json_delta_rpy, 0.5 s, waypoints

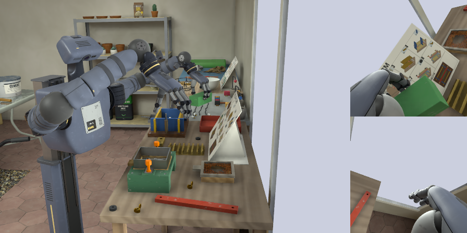R 571 -148 395, 0 0 -100, 100 0 0, 96, tips 15 -12 123, 21 106 124, 4 106 125, -13 107 122, -28 104 102. L 388 550 272, 0 2 -100, -99 17 0, 50, tips 15 -13 124, 24 -78 125, 6 -78 125, -10 -43 56, -22 -42 51. Base. Camera 1059 -1118 704, -42 86 -29, 90 44 -2

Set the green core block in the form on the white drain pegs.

{"right": {"position": {"x": 0.0, "y": -0.2, "z": 0.1}, "rotation": {"roll": 0.0, "pitch": -0.1, "yaw": 0.0}}, "left": {"position": {"x": -157.3, "y": 109.7, "z": -67.0}, "rotation": {"roll": 0.9, "pitch": -0.1, "yaw": 18.5}, "grip": 0.37, "thumb": {"thumb_x": 1.5, "thumb_y": -30.0, "thumb_z": -6.9}, "index": {"index_x": -1.3, "index_y": 15.5, "index_z": -2.9}, "middle": {"middle_x": -0.3, "middle_y": 15.5, "middle_z": -4.1}, "ring": {"ring_x": -0.1, "ring_y": -0.4, "ring_z": 0.0}, "little": {"little_x": 0.7, "little_y": 0.8, "little_z": 0.7}}, "base": {"forward": 0.1, "left": 0.0, "turn_left": 0.0}}
